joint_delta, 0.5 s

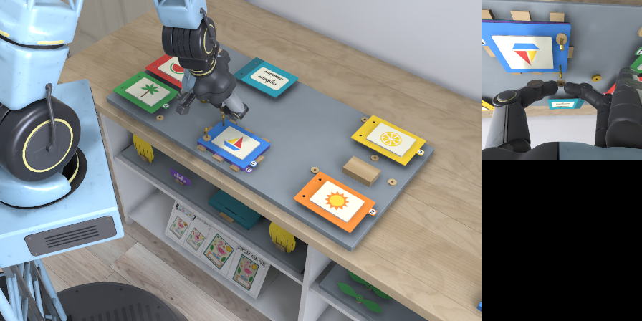R joints -33 25 -5 147 -26 -15 -66, 454 240 81, 29 25 -93, -53 85 6, 10, tips 0 -19 158, 30 109 169, 0 14 160, -30 101 173. Torso joints 510. Camera 183 -741 973, 21 66 -72, 95 -31 0

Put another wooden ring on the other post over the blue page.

R494511493500506490495490t500504498i500502499m500495497r500500500
